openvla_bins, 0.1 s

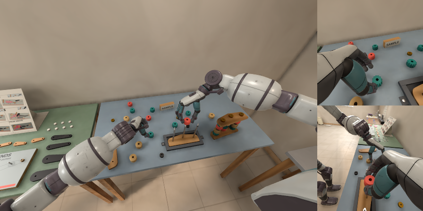R 160 79 698, -3 94 33, -100 -5 6, 32, tips 22 32 153, 34 84 155, 9 85 155. L -79 159 796, 41 56 72, 28 67 -68, 50, tips 21 -23 153, 34 -93 155, 9 -94 154. Camera 1528, 0 -72 -70

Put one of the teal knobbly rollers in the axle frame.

128 129 129 128 128 128 37 128 128 128 128 128 128 128 128 128 134 135 136 128 128 128 109 128 128 128 128 128 128 128 128 128
